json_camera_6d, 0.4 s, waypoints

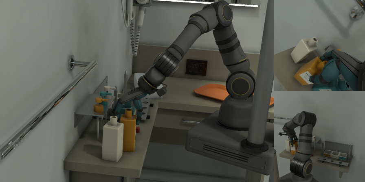R -28 94 1266, -5 95 31, -100 -6 1, 44, tips 13 11 105, 17 67 105, 3 68 105. Base. Camera 571, 5 -95 -30
{"arm": {"position": [-0.028, 0.094, 1.266], "rotation": [-0.029, 0.309, -0.951, -0.998, -0.061, 0.010], "gripper": 0.044, "thumb": [0.013, 0.011, 0.105], "index": [0.017, 0.067, 0.105], "middle": [0.003, 0.068, 0.105]}, "base": [0.000, 0.000, 0.000]}

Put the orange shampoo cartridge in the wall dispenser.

{"arm": {"position": [-0.010, 0.081, 1.263], "rotation": [-0.037, 0.301, -0.953, -0.998, -0.063, 0.019], "gripper": 0.029, "thumb": [0.016, 0.045, 0.095], "index": [0.017, 0.043, 0.099], "middle": [0.004, 0.055, 0.102]}, "base": [0.000, 0.000, 0.000]}
